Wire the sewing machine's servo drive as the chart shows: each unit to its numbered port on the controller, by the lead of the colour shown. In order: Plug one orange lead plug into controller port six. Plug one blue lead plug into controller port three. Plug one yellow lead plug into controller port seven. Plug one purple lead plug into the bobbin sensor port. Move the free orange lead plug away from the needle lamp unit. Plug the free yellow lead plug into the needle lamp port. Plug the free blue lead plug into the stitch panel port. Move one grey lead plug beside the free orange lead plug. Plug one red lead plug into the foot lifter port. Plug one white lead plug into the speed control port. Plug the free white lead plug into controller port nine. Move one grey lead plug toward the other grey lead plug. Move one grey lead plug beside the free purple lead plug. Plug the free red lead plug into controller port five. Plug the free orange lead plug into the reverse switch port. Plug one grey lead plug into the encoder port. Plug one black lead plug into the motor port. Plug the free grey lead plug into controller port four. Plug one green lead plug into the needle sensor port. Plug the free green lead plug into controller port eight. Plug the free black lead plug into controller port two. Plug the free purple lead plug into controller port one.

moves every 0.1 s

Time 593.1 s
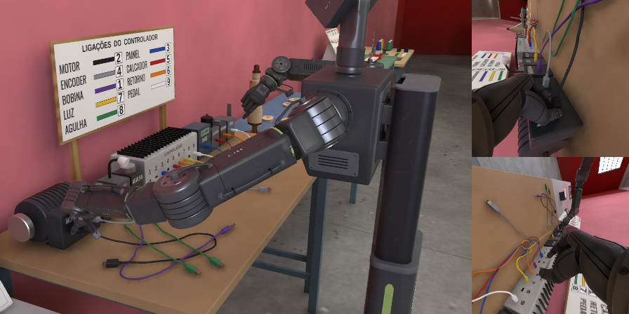C519 R508605668445582518469500405014t512521604i513558605m506536562r492534555l482533550e608568666 L399648537440575527462503408008t515476604i513448606m505462553r492464547l482465543e474594467

L502499498
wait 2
Lt502475490i505526488
Lt500491498i501510497
Lt500501500i500499500
Lt500501500i500499500
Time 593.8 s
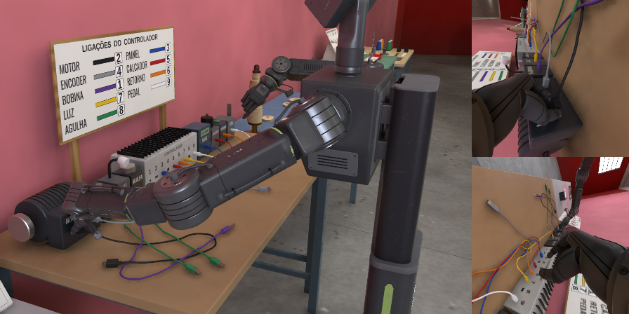C519 R508605668445582518469500405014t512521604i513558605m506536562r492534555l482533550e609568666 L399648537440575527462503408010t514477604i513446606m505462553r492464547l482465543e475594466

Lt500502500i500499500
Lt500502500i500499500
Lt500505500i500495499m500500501r500501501l500501501
Lt499505500i500493499m500500503r500500503l500500502
Li500495499m500501504r500501504l500502504
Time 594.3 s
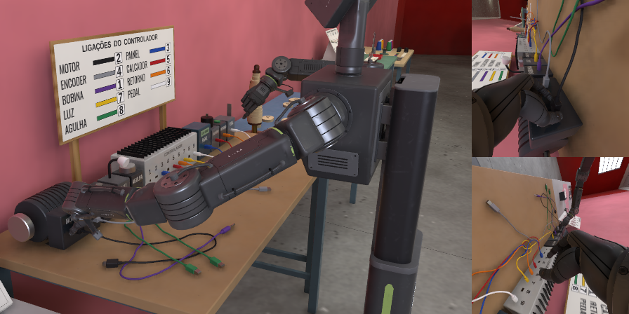C519 R508605668445582518469500405014t512521604i513558605m506536562r492534555l482533550e609568666 L399648537440575527462503408017t514481604i513441605m505463554r492464548l482465544e475594466

Lt499501500i500498500m500500505r500503504l500501502
L502499499m500500505r500502504l501501504
L503495498i500501500m500500505r500501504l501501503
L506489497m500500502l501501503
